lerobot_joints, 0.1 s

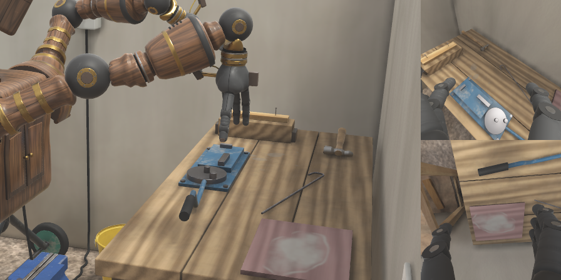R joints 111 -22 6 8 -115 -66, 666 22 310, 0 0 -100, 0 100 0, 126, tips 0 -75 145, 23 74 147, 0 74 147, -23 74 147. L joints 22 124 114 -95 66 -25, 506 546 402, 68 44 -59, 59 -80 8, 118, tips 0 69 146, 23 -102 129, 0 -66 147, -23 -102 129. Torso joints 614. Camera 945 -1422 728, -21 93 -30, 97 23 4
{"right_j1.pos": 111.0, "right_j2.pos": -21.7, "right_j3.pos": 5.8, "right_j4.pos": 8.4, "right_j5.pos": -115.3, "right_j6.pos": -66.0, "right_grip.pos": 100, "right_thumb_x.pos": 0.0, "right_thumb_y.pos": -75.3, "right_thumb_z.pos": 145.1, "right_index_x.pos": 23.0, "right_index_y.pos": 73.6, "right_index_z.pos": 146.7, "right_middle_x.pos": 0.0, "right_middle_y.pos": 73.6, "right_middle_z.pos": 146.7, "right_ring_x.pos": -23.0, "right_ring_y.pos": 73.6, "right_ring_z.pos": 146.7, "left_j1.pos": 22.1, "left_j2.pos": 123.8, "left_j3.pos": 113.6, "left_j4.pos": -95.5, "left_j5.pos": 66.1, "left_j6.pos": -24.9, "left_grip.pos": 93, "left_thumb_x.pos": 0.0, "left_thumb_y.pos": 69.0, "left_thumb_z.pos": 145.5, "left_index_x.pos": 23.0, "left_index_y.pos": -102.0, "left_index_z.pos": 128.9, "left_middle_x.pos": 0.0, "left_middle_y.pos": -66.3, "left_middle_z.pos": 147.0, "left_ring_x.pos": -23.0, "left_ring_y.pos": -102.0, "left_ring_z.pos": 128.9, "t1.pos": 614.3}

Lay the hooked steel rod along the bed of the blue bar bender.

{"right_j1.pos": 110.9, "right_j2.pos": -21.7, "right_j3.pos": 6.0, "right_j4.pos": 8.4, "right_j5.pos": -115.3, "right_j6.pos": -66.0, "right_grip.pos": 100, "right_thumb_x.pos": 0.0, "right_thumb_y.pos": -75.3, "right_thumb_z.pos": 145.1, "right_index_x.pos": 23.0, "right_index_y.pos": 73.6, "right_index_z.pos": 146.8, "right_middle_x.pos": 0.0, "right_middle_y.pos": 73.6, "right_middle_z.pos": 146.8, "right_ring_x.pos": -23.0, "right_ring_y.pos": 73.6, "right_ring_z.pos": 146.8, "left_j1.pos": 19.6, "left_j2.pos": 119.6, "left_j3.pos": 108.1, "left_j4.pos": -92.3, "left_j5.pos": 62.7, "left_j6.pos": -24.4, "left_grip.pos": 80, "left_thumb_x.pos": 0.0, "left_thumb_y.pos": 60.0, "left_thumb_z.pos": 144.5, "left_index_x.pos": 23.0, "left_index_y.pos": -102.2, "left_index_z.pos": 128.7, "left_middle_x.pos": 0.0, "left_middle_y.pos": -55.3, "left_middle_z.pos": 146.1, "left_ring_x.pos": -23.0, "left_ring_y.pos": -102.2, "left_ring_z.pos": 128.7, "t1.pos": 614.2}
